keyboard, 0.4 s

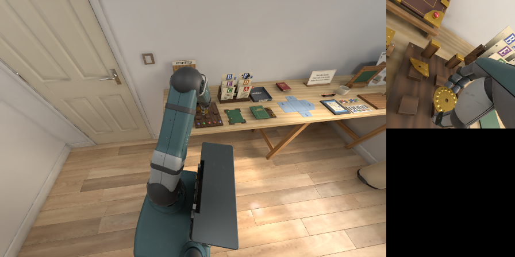R 84 677 699, 0 100 2, 32 -2 95, 46, tips 15 16 125, 24 77 125, 6 78 125. Base. Head -82 52. Camera 774, 0 79 62, 100 0 0

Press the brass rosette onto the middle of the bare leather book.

> x15 B 87 -3 -4.9
